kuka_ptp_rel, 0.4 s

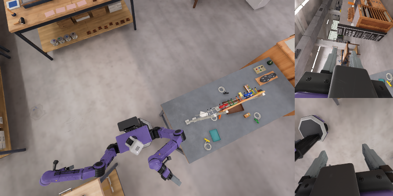R joints 159 7 -112 76 154 132 24, 78 -613 452, 0 0 -100, 0 -100 0, 94. L joints 159 39 87 101 -68 -138 27, 416 233 662, 84 53 -5, -4 -2 -100, 36. Torso joints 644. Base. Camera 33 156 1635, -25 9 -96, 35 94 -1

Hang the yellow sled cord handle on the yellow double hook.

R: PTP_REL {A1 -0.03, A2 -0.22, A3 -0.03, A4 0.15, A5 -0.07, A6 0.04, A7 -0.04}
L: PTP_REL {A1 1.59, A2 5.48, A3 -3.60, A4 -2.32, A5 10.38, A6 2.07, A7 8.62}
